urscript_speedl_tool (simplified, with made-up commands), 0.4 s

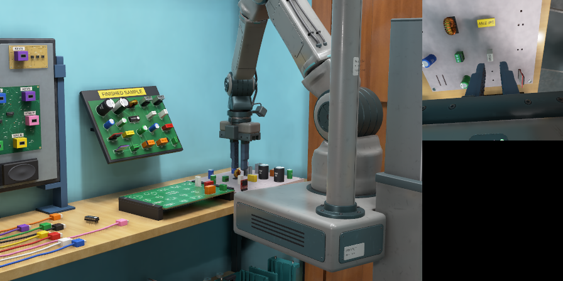R 80 349 1819, 1 100 -1, 74 -1 -67, 22. Base. Camera 407, 0 15 99, 100 0 0

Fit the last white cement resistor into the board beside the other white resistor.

speedl(in_tool([0.016, -0.005, 0.027, 0.00, 0.00, 0.00]), a=5)
rq_move(205)
set_base([0.000, 0.000, 0.000])
